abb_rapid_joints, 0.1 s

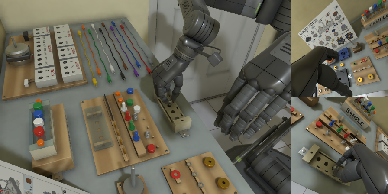R joints 110 59 -97 118 -112 79 -108, 495 -241 45, -14 3 -99, 97 -17 -15, 1, tips 15 34 124, 16 57 126, 7 44 69, -10 41 61, -21 40 55. L joints 115 17 -71 93 -111 103 -110, 531 12 240, 0 0 -100, -100 0 0, 96, tips 15 12 123, 21 -106 124, 4 -106 125, -13 -107 122, -28 -104 102. Torso joints 177. Camera 825 158 517, -39 -63 -67, -86 51 2
T_ROB_R: MoveAbsJ [109.7,58.5,-96.6,118.2,-111.8,79.3,-107.9], vmax, fine, tool0;
T_ROB_R: g_MoveTo 1.2;
T_ROB_R: Set_thumb [15.1,34.1,124.5];
T_ROB_R: Set_index [16.2,56.9,125.8];
T_ROB_R: Set_middle [6.6,43.8,68.6];
T_ROB_R: Set_ring [-9.6,41.0,60.7];
T_ROB_R: Set_little [-21.2,39.6,55.3];
T_ROB_L: MoveAbsJ [114.8,16.8,-70.6,92.8,-111.0,102.9,-110.1], vmax, fine, tool0;
T_ROB_L: g_MoveTo 96.0;
T_ROB_L: Set_thumb [15.0,12.0,123.1];
T_ROB_L: Set_index [21.1,-105.6,124.2];
T_ROB_L: Set_middle [3.9,-106.2,125.3];
T_ROB_L: Set_ring [-12.6,-106.9,121.5];
T_ROB_L: Set_little [-28.2,-104.4,102.2];
Set_torso [177.2];

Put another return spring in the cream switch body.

T_ROB_R: MoveAbsJ [109.6,58.3,-96.7,118.1,-111.8,79.6,-107.7], vmax, fine, tool0;
T_ROB_R: g_MoveTo 0.1;
T_ROB_R: Set_thumb [15.3,38.2,123.5];
T_ROB_R: Set_index [16.9,52.0,124.4];
T_ROB_R: Set_middle [6.6,43.7,69.2];
T_ROB_R: Set_ring [-9.7,40.4,61.3];
T_ROB_R: Set_little [-20.5,39.0,56.1];
